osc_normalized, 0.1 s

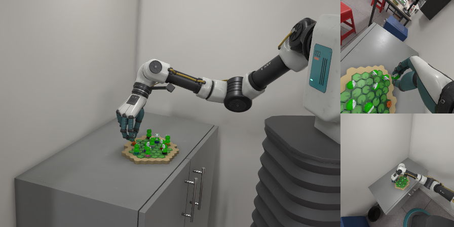R 493 -397 75, 0 0 -100, 64 77 0, 8, tips 14 36 124, 24 59 126, 6 59 125, -10 43 56, -22 41 51. Base. Camera 637 978 607, -18 -93 -31, -98 17 7

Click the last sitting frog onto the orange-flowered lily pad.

[-0.021, -0.109, -0.037, 0.000, 0.000, 0.000, 1.00, 0.000, 0.000, 0.000, 0.000, 0.000, 0.000, 0.000, 0.000, 0.000, 0.000, 0.000, 0.000, 0.000, 0.000, 0.000, 0.000, 0.000, 0.000]
